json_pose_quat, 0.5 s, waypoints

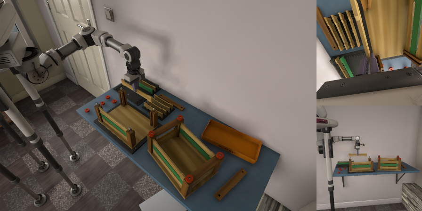R 739 -159 187, 0 0 -100, -87 -49 0, 7. Base. Camera 581 -984 873, 24 67 -70, 94 -33 1
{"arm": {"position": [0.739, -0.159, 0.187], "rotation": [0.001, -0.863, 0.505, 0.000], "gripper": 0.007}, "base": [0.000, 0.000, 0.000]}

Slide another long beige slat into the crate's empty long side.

{"arm": {"position": [0.730, -0.199, 0.175], "rotation": [0.000, -0.863, 0.505, -0.001], "gripper": 0.000}}
